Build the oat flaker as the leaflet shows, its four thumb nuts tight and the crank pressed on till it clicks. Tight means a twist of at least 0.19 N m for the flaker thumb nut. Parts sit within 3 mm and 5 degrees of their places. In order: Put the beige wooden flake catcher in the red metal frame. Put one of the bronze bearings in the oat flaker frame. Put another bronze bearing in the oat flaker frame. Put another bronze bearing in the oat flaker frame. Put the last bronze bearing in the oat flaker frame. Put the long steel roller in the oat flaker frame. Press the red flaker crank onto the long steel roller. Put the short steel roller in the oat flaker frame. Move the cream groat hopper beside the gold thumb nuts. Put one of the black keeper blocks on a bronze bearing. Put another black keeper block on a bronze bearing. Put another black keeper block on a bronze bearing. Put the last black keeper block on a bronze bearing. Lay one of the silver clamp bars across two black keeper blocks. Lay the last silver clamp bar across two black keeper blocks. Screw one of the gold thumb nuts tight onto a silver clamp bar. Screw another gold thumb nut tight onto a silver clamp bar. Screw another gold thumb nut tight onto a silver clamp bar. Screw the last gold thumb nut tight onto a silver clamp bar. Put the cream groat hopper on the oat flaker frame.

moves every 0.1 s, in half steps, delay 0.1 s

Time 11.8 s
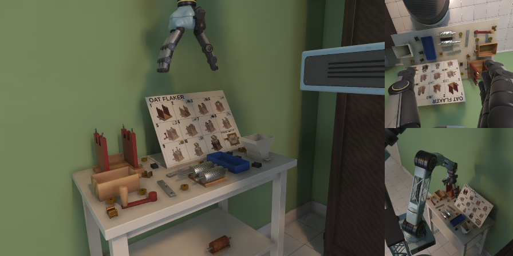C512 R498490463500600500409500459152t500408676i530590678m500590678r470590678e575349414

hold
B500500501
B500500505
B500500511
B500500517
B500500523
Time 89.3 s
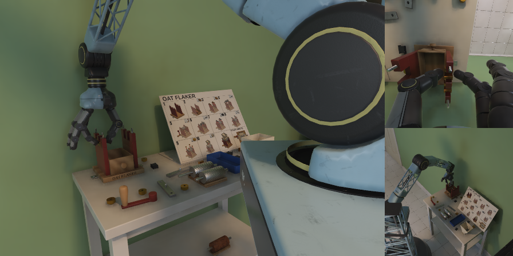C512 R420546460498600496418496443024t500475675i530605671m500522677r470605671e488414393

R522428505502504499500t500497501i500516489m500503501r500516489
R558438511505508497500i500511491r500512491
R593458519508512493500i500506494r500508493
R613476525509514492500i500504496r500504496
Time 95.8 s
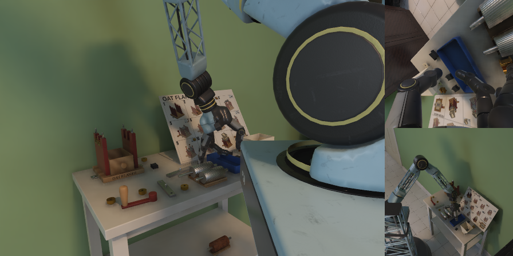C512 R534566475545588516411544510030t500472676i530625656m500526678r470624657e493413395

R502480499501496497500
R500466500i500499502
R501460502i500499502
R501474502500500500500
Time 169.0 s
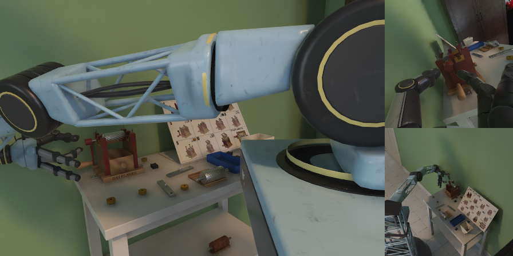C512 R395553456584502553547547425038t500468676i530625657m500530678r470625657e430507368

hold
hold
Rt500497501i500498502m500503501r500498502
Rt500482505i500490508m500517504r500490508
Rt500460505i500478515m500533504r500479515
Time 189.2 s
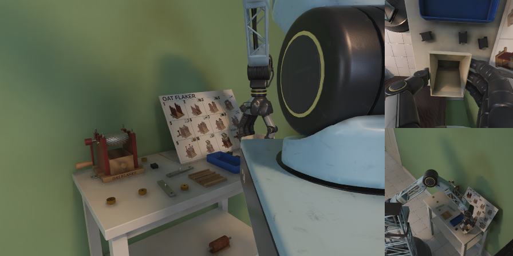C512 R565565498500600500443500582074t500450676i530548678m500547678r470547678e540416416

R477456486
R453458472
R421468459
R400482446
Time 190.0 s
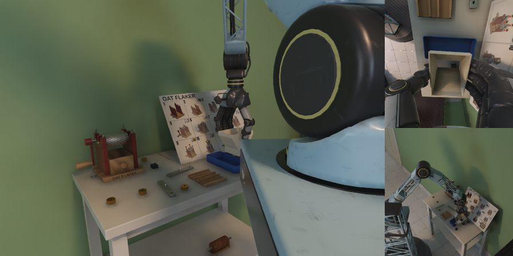C512 R534554482500600500443500582074t500450676i530548678m500547678r470547678e523402399

R390496442
R390496442
R389496441
R391498440
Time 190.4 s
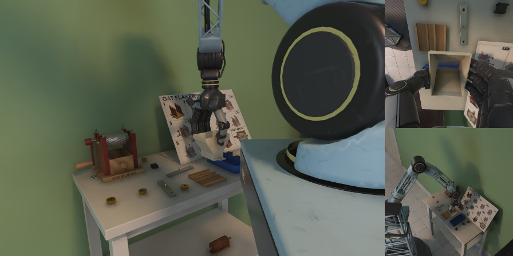C512 R510554469501600500443500582074t500450676i530548678m500547678r470547678e512399390

R392498441
R390498442
R389498441
R392498441e446500458
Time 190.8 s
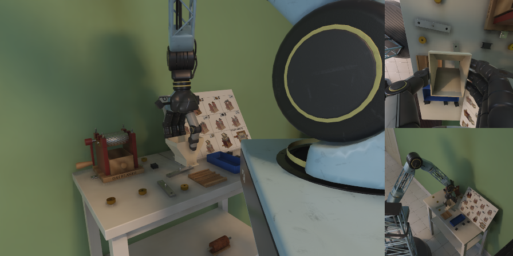C512 R483554455501600500443500582074t500450676i530548678m500547678r470547678e502397381

R392500441e447504459
R389500441
R390500442
R393502443
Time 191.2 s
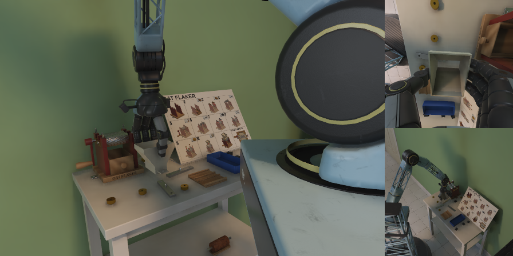C512 R459554442501600500443500582074t500450676i530548678m500547678r470547678e490398372

R399506444
R407510451498500501500
R444526469
R482538490
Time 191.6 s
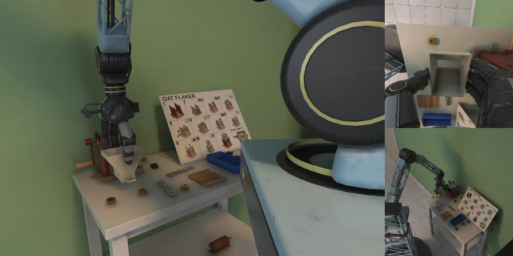C512 R440557432501600500443501582074t500450676i530548678m500547678r470547678e481402367

R501530502
R504514502
hold
hold
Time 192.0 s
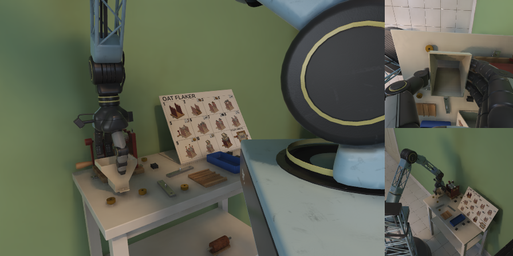C512 R440562432500600499443501582074t500450676i530548678m500547678r470547678e479404369

R500500500
hold
hold
R500498500
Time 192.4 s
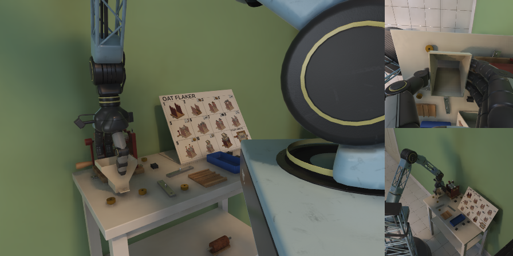C512 R440562432500600499443501582074t500450676i530548678m500547678r470547678e479404369

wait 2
R498500501502500499500
R497504502502498499500
R497508502503498501500
R499510503
R500510500
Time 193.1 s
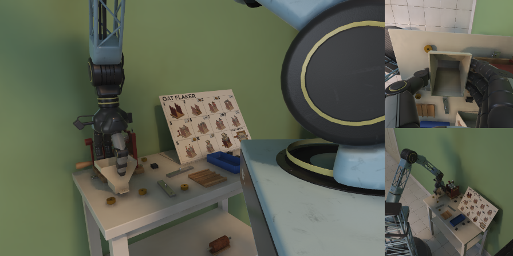C512 R439563433500600501442499582074t500450676i530548678m500547678r470547678e478405369

R499510498
R500508500
R500506500
R500504500
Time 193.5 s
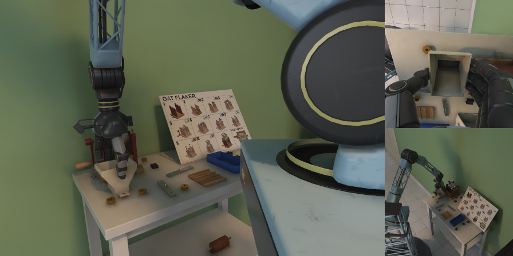C512 R439565433500600501442499582074t500450676i530548678m500547678r470547678e477406370

R500498500
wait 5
R500500500t500516498i500491499m500491499r500491499
Rt500504500i500498500m500498500r500498500
Rt500499500i500501500m500501500r500501500
hold
Rt500499500i500501500m500501500r500501500
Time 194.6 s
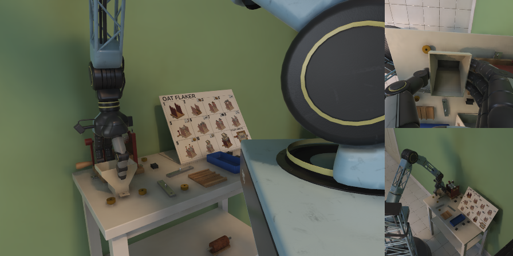C512 R439565433500600501442499582078t500448676i530550678m500549678r470549678e477406370

Ri500501500m500501500r500501500
Rt500497500i500504500m500504500r500504500
Rt500493500i500507500m500508500r500508500
Rt500489500i500510500m500510500r500510500
Rt500491500r500508500
Rt500495500
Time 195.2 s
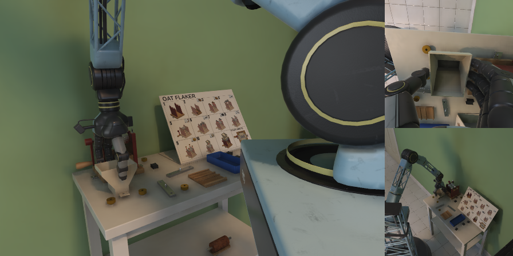C512 R439565433500600501442499582094t500441676i530557678m500558678r470557678e477406370

hold
hold
hold
R502478499
R501456497
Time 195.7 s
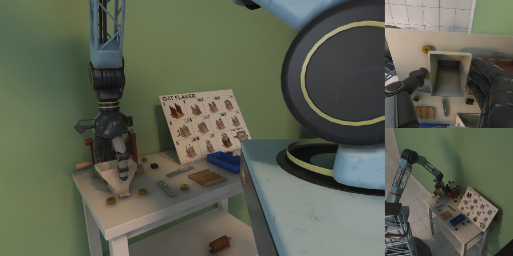C512 R439564433500600501442499582099t500438676i530560678m500560678r470560678e478405370

R507440489
R514436480
R519446474499500498500
R519460474
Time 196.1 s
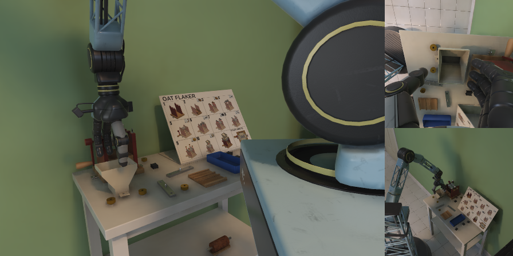C512 R442550428500600501442499582099t500438676i530560678m500560678r470560678e485397362

R511480484
hold
hold
hold
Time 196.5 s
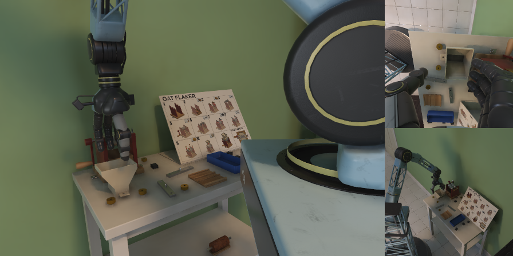C512 R443548427501600501442500582099t500438676i530560678m500560678r470560678e487395360

Rr500501500
Rt500495501i500510500m500505501r500510500
Rt500489503i500526498m500515502r500529498
Rt500475501i500552487m500523501r500543492
Rt500476500i500549483m500524499r500551481
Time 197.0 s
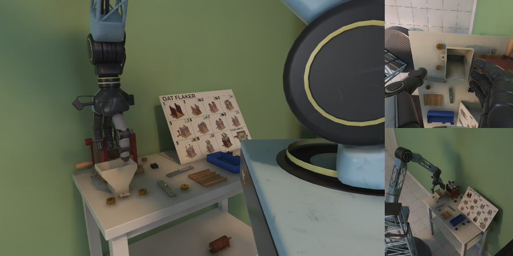C512 R443548427501600501442500582116t500431677i530577678m500570680r470578678e487395360

Rt500483499i500532485m500516498r500535483
Ri500514491r500521486
Rt500495499i500509493r500509493
Rm500501500
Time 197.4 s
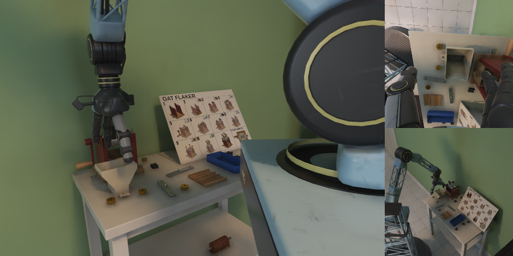C512 R443548427501600501442500582152t500410677i530621660m500590678r470623659e487395360

R504498500t500499499m500498500
R519488496500504500500t500505499m500494500
R540478492500506500500t500508499i500501499m500491500
R568482489499510498500t500510499m500490500
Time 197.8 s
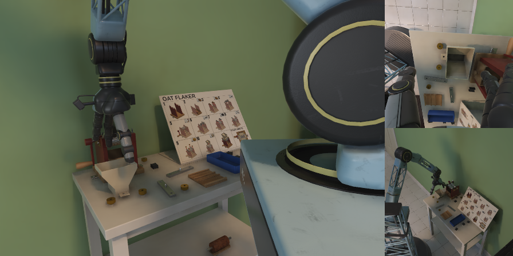C512 R448546426501600501444500583147t500413676i530624657m500584678r470625657e490392358

R593494488498516497500t500510500m500490500
R604504491497520495500t500509500m500490500
R610510492497522495500t500508500m500489500
R610516497497522495500t500506500m500489500
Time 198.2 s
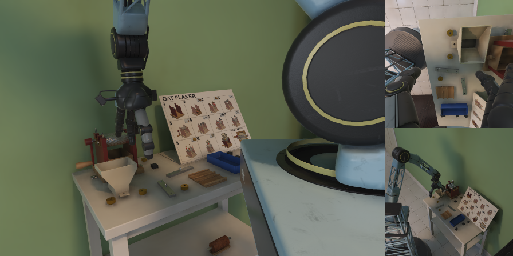C512 R470546424503600499457502590124t500424676i530625657m500571678r470625657e499388357

R609518499497524495500t500506500m500489500
R607520503497528495500t500507500m500489500
R607522508497528495500t500508500m500489500
R608524509496528493500t500508500m500489500
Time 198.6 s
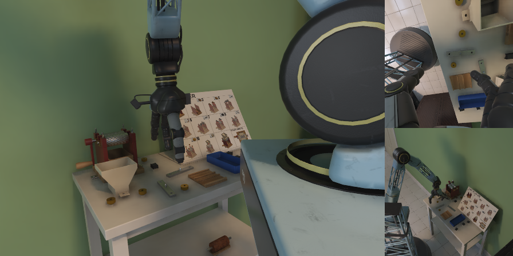C512 R494550424505600496476505597103t500431676i530625657m500558678r470625657e504387361

R608526512496528493500t500509499m500488499
R605526516497528495500t500509499m500488494
R606528520495528496500t500509499m500488489
R606530525495526496500t500509500m500489486
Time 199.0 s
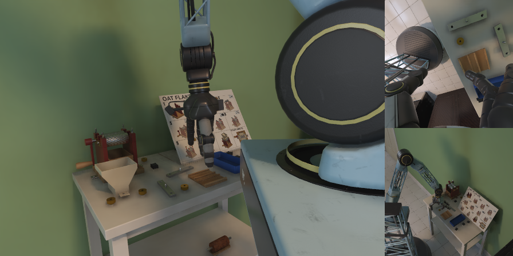C512 R517556427507599491497509600078t500441676i530625657m500542673r470625657e508390371

R604530529495526496500t500509500m500490487
R600530531497524495500t500510498m500490492
R599532536498522497500t500511493m500490496
R595534541498520497500t500511488m500497499
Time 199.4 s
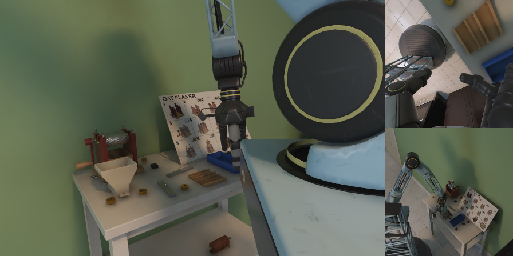C512 R537562433507599487514512598058t500450675i530625657m500531660r470625657e513396386

R588534541496518498500t500511485m500497500
R565528533499512498500t500510488m500498500
R543522525500506500500t500509493
R523514514502502499500t500508497
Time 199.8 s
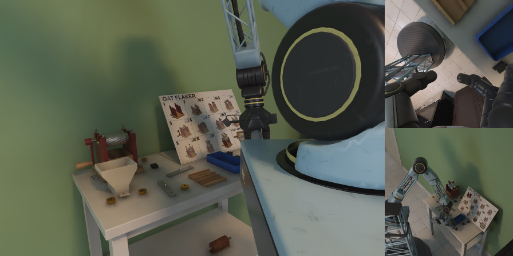C512 R555570441506598483526515596037t500466658i530625657m500526660r470625657e518404399

R509506506502502499500t500506500
R501500502t500497503i500498502m500494498r500499501
R500500500t500502501i500500499m500499500r500499500
Ri500500499
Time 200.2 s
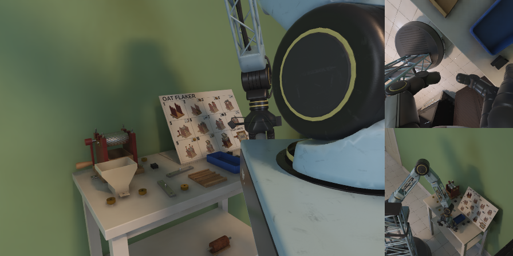C512 R556571442506598484527514595031t500469659i530624658m500523659r470624658e519405400

R500500500i500501499m500503501r500501499
Rr500505496
Rr500505496
hold
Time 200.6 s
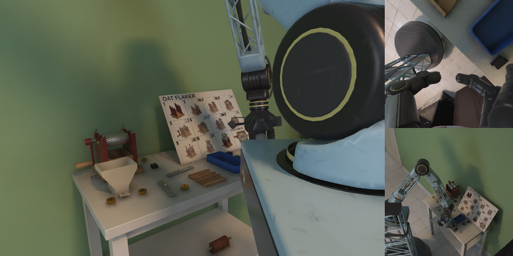C512 R556571442506598484527514595031t500471658i530625656m500525660r470623658e519405400

hold
R502502499
R502508499
R503510501
R503510501
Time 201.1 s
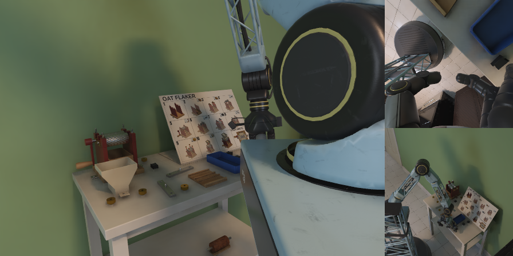C512 R556572442506598484527514595031t500471658i530625657m500526660r470623658e519405401

R502510499
R502512499
R503512501
R503510501
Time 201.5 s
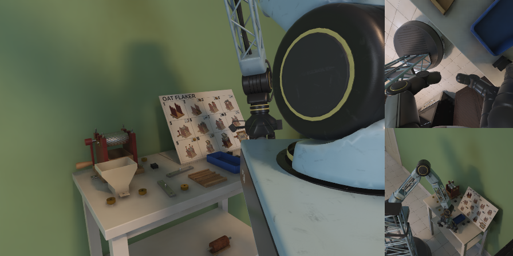C512 R557575442506598484527514595031t500471658i530625657m500526660r470623658e519407403

R500510500
R499510498
R500510500
R500510500
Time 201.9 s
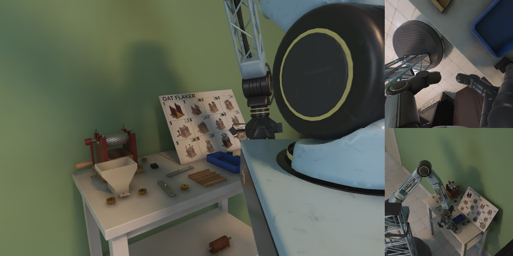C512 R557577442507599484527514595031t500471658i530625656m500526660r470623658e520408405

R500508500
R500498500
hold
Ri500498502
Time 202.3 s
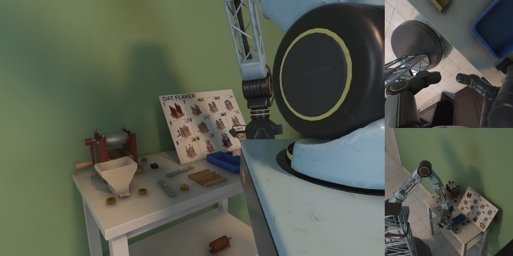C512 R557577442506599485526513596031t500471658i530626656m500526660r470623658e520408405

hold
hold
hold
R502502499i500498502
R508502493
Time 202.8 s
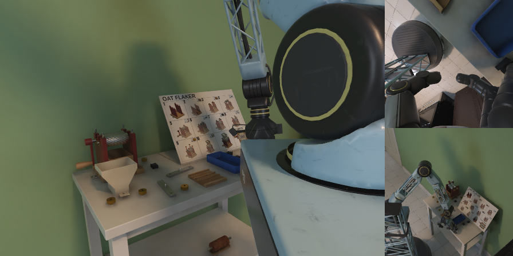C512 R557577442507599485526513596031t500472658i530626656m500526660r470623658e520408405

R513500487
R517500485i500499500
R517502485i500500499
R511502491i500499500
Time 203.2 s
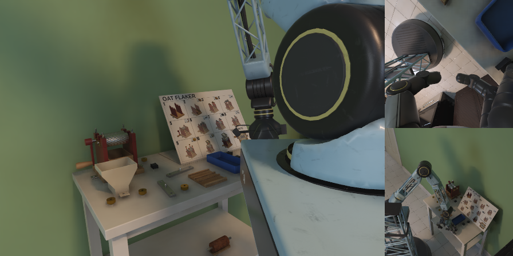C512 R560577439506599485526513596031t500472658i530626655m500526660r470623658e522407405

Ri500497503
Ri500500501
Ri500499501
Ri500497503
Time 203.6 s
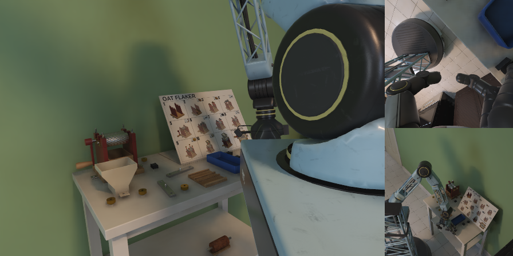C512 R561577439506599485526513596031t500472658i530626655m500526660r470623658e523407405

R500492500497500499500
R500482500i500496503
R500470500i500498502
R500462500i500501499
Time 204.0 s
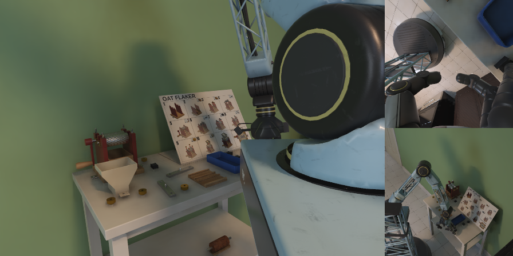C512 R561572439507598484527514595031t500472658i530623658m500526660r470623658e522405402

R500472500
R500490500
Ri500503497
R500500500
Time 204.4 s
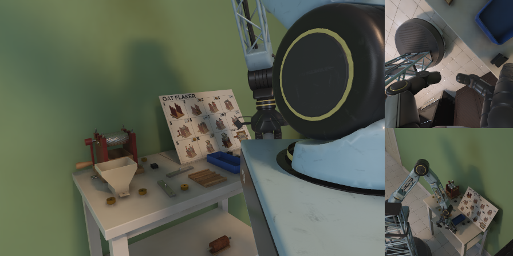C512 R561570439507598483527514595031t500472658i530621660m500526660r470623658e521403400

R500498500t500501500i500503497m500499500
R501494518502506503500i500504496
R501490541506514506500
R504498565511526507500
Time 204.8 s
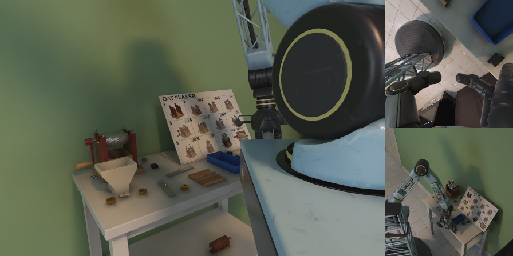C512 R561568445503599486533512593029t500472658i530622660m500525660r470623658e523403400

R504510584515538510500
R505518593521544511500
R506520592522544510500
R506522571519534507500
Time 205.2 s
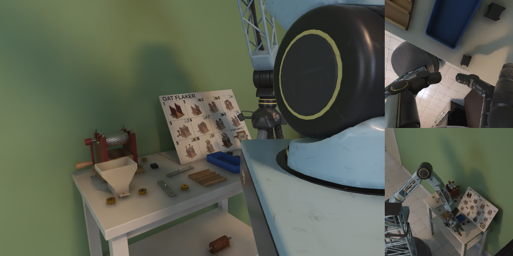C512 R562572465494600500560504580029t500472658i530622660m500525660r470623658e529408407

R502522550512520504500
R500514528508510502500
R500506512
hold
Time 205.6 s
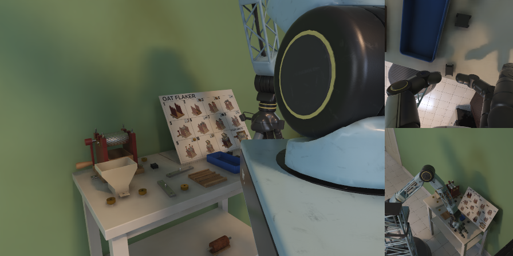C512 R562575470493600504565501576029t500472658i530622660m500525660r470623658e532411411

hold
R500500500
R500500500
R500500500500502500500
hold
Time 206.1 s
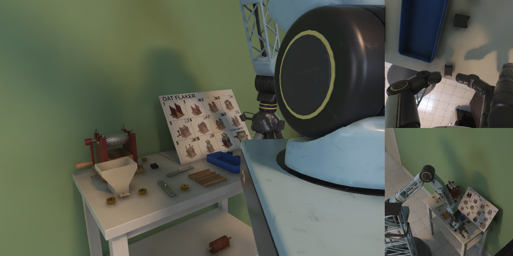C512 R562575470493600505565501576029t500472658i530622660m500525660r470623658e532411411

hold
R500516500
R500530500
R500534500
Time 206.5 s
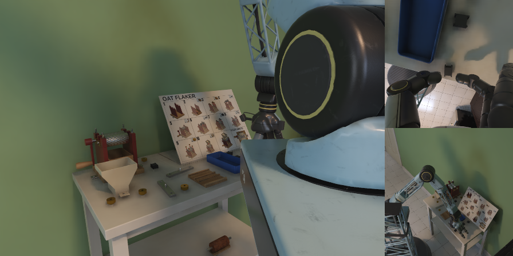C512 R562578470493600505566501575029t500472658i530622660m500525660r470623658e533413413

R500530500
R500522500
R500514500t500501500i500503497m500499500
R500508500t500505500m500495500
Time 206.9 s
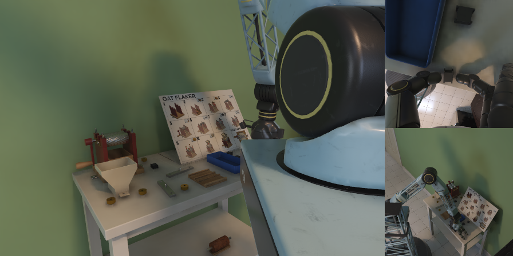C512 R562583470493600505566501575029t500472658i530622660m500525660r470623658e534416416

hold
Rm500495500
Rt500504499m500495500
Rm500495500
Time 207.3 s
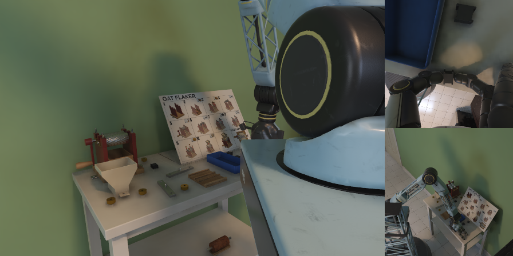C512 R562584471494600505566500575020t500477658i530621660m500520660r470624658e534416416

Rt500499500m500499500
Rt500500499i500503498m500497498r500499500
Rt500502498i500499501m500494497r500496504
Rt500504497i500494505m500493496r500492507
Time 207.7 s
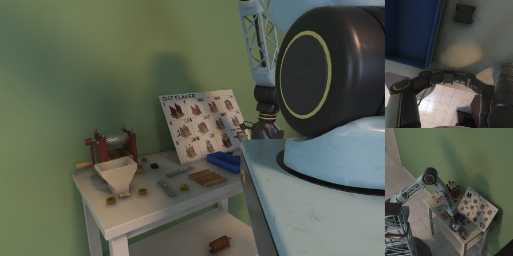C512 R562584471494600505566500575018t500477658i530622660m500518660r470623659e534416416

R499502498i500492506r500490508
Rt500506498i500491507m500492497
Ri500492505
R498500497t500506498i500492505m500490496
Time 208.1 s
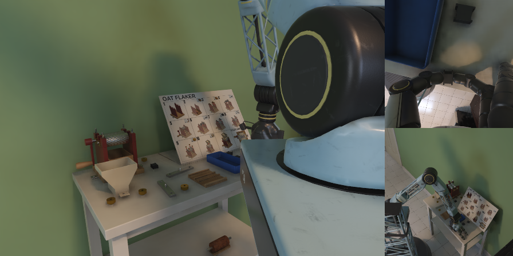C512 R562584471494600506566499575016t500478657i530615666m500517659r470620661e534416415

R498486497t500510495i500494504m500483491r500492506
R497470495t500513494i500492505m500479488r500492506
R486454480498500504500i500492505r500492506
R469444465t500514494m500479488r500492505
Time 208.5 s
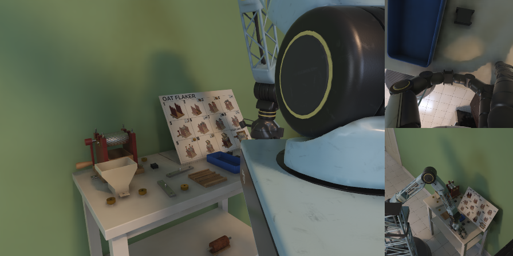C512 R561578469493600505566501575014t500479657i530605671m500516659r470611668e533411411

R442442451499502505500i500495503r500495503
R419444446497506507500i500496502r500498501
R405446455497506507500m500478487r500497502
R395448465497506507500
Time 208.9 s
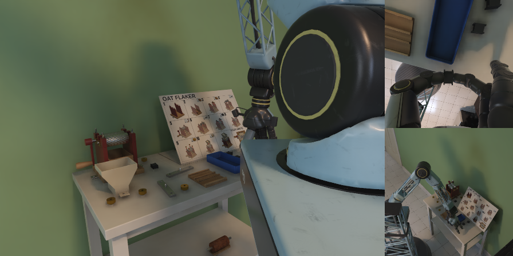C512 R545565459489599505568504573014t500479657i530599675m500517659r470606671e526400397

R391454477496506509500i500498501r500496502
R389456490496506509500i500498501r500499500
R388460500496508509500
R385462506497508511500r500498501
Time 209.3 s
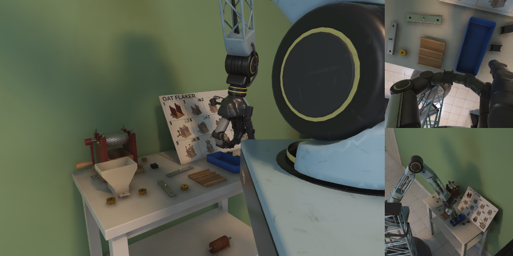C512 R520555456483599504572509569014t500479657i530598675m500517659r470603673e517394385

R384464514500508512500i500499500r500496502
R386466520500508512500
R387468526497508511500
R388470531497508511500i500498501r500497501
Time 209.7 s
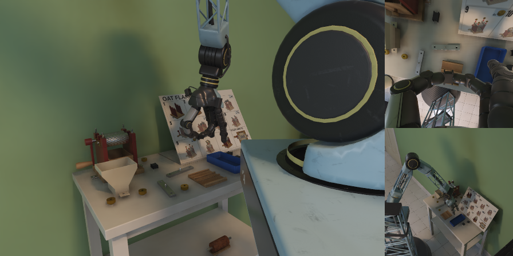C512 R498549459477597505575514565014t500479657i530596676m500517659r470599675e510394380

R388474535500508512500
R388476535500506512500
R388478539502506511500i500499500r500498501
R389480544502508511500
